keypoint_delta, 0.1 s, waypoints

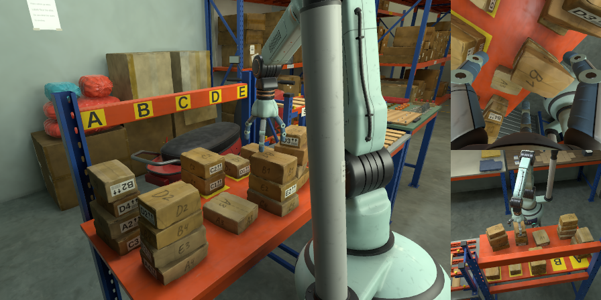R 129 317 889, 0 100 1, 73 1 -68, 132, tips 0 -74 147, 64 36 146, -64 37 147. Base. Camera 545, -1 37 93, 100 2 0

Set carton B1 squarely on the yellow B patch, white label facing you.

R513508474503501494498499502t500500500i500500501m500500500 B500500500
